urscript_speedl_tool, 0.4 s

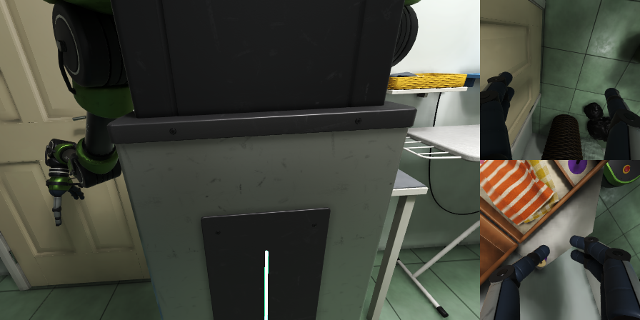R -60 310 992, 0 100 2, -55 2 -84, 29, tips 0 -24 145, 12 22 146, -12 22 146. L -695 498 753, -11 99 11, 10 12 -99, 126, tips 0 75 145, 12 -74 147, -12 -74 147. Base. Camera 1200, -1 39 92, 100 4 0

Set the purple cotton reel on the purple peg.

speedl(in_tool([-0.092, -0.067, 0.019, 0.04, -0.05, 0.34]), a=5) # right
rq_move(197) # right
set_thumb([0.000, 0.000, 0.000]) # right
set_index([0.000, 0.000, 0.000]) # right
set_middle([0.000, 0.000, 0.000]) # right
speedl(in_tool([0.000, 0.000, 0.000, 0.00, 0.00, 0.00]), a=5) # left
rq_move(0) # left
set_thumb([0.000, 0.000, 0.000]) # left
set_index([0.000, 0.000, 0.000]) # left
set_middle([0.000, 0.000, 0.000]) # left
set_base([0.000, 0.000, 0.000])
